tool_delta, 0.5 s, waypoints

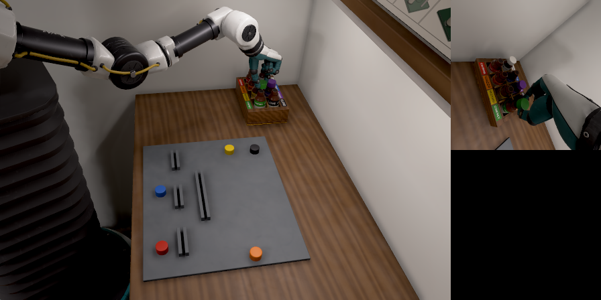R 131 595 971, 9 99 -10, 69 1 72, 12, tips 15 27 124, 15 64 125, 7 45 63, -10 43 56, -22 41 51. Base. Camera 735, 2 67 74, 100 -3 0

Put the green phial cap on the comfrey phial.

R503501515499499499488t501515496i502486496m500500500r500500500l500500500 B500500500
